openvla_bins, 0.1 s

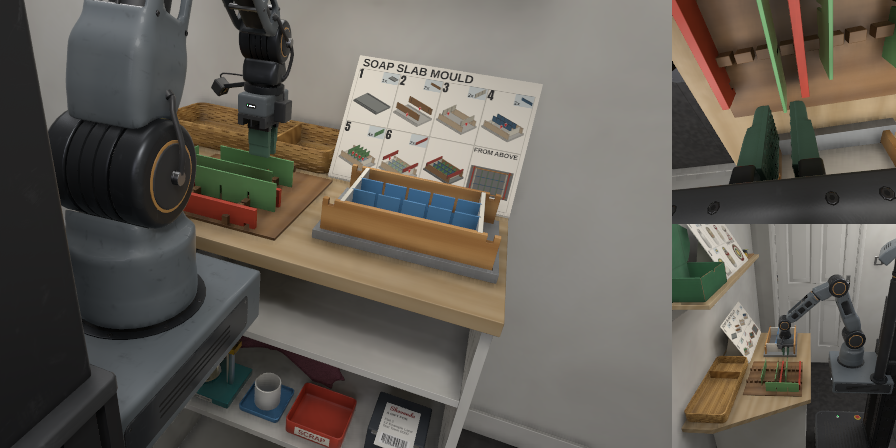R -136 -141 868, -10 88 46, 32 -41 86, 14. Base. Camera 415, 11 -88 -46

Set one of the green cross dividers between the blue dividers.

118 126 130 128 128 128 37 128 128 128
